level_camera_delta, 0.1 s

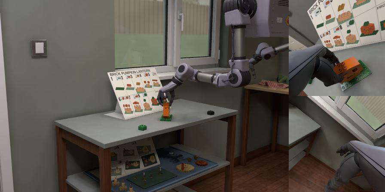R 734 279 2281, 0 100 0, -64 0 77, 96, tips 15 -12 123, 26 105 124, 5 106 125, -16 106 122, -40 102 103. L 128 385 1826, 0 100 0, 98 0 -18, 26, tips 15 -26 124, 22 -66 125, 5 -66 125, -12 -43 56, -28 -40 51. Base. Camera 477, 0 18 98, 100 0 0

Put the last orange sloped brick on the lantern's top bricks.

L501503500500500500484t505460482i498521493m500519492r500501501l500500500 B500500500
